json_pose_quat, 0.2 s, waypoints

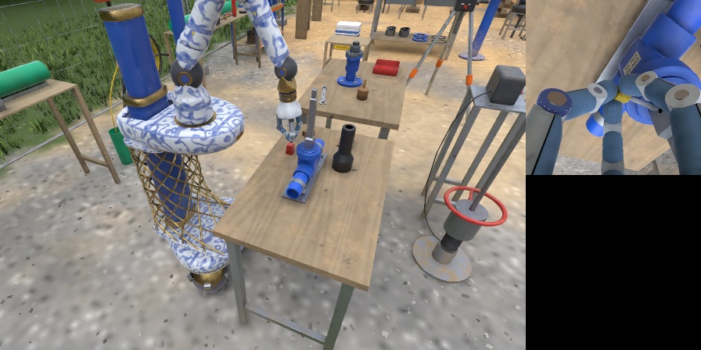R 422 75 860, 10 0 -99, 99 3 10, 6, tips 0 -5 145, 13 7 146, -11 6 146. Base. Camera 712 -793 1433, -33 70 -64, 91 41 -2
{"arm": {"position": [0.422, 0.075, 0.860], "rotation": [0.037, 0.695, 0.717, 0.037], "gripper": 0.006, "thumb": [0.000, -0.005, 0.145], "index": [0.013, 0.007, 0.146], "middle": [-0.011, 0.006, 0.146]}, "base": [0.000, 0.000, 0.000]}

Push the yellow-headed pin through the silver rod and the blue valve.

{"arm": {"position": [0.421, 0.076, 0.860], "rotation": [0.034, 0.697, 0.716, 0.037], "gripper": 0.000, "thumb": [0.000, -0.004, 0.144], "index": [0.004, 0.005, 0.142], "middle": [-0.003, 0.004, 0.142]}}
